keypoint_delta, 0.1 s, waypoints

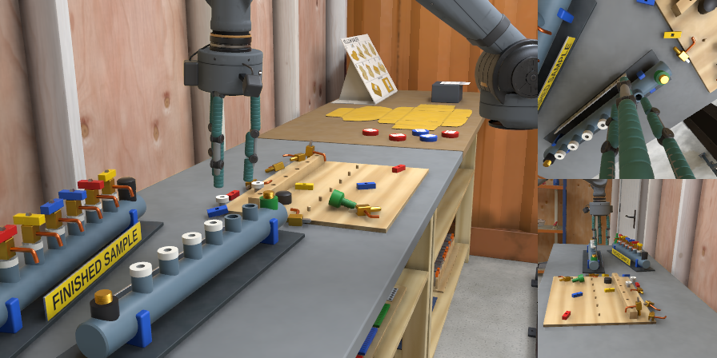R -73 259 982, -6 100 5, 38 -2 92, 50. Base. Camera 397, -1 27 96, 100 2 0

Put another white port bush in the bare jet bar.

R523521612491501511483495514 B500500500
